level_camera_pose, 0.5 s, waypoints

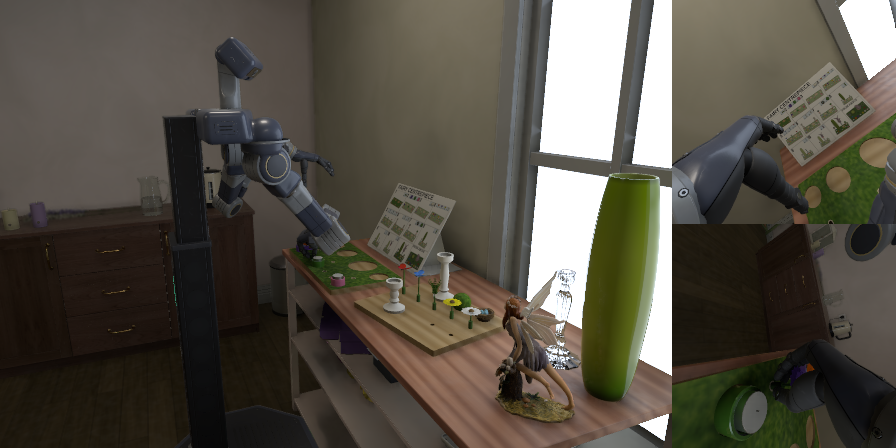R -110 593 1814, 16 89 42, -89 -5 44, 8, tips 15 34 125, 24 56 124, 10 58 127, -10 43 56, -22 42 51. L -75 306 1875, 33 94 8, -91 34 -24, 96, tips 15 12 123, 21 -106 124, 4 -106 125, -13 -107 122, -28 -104 102. Base. Camera 638, 0 25 97, 100 2 0
R473648703516589542411495544008t500500500i500500500m500500500r500500500l500500500 L481576719533594508409534476096t500500500i500500500m500500500r500500500l500500500 B500500500

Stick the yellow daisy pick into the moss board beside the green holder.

R476631684518589542413494550030t500490500i500513501m499512498r500498507l500498506 L481576718533594509409534476096
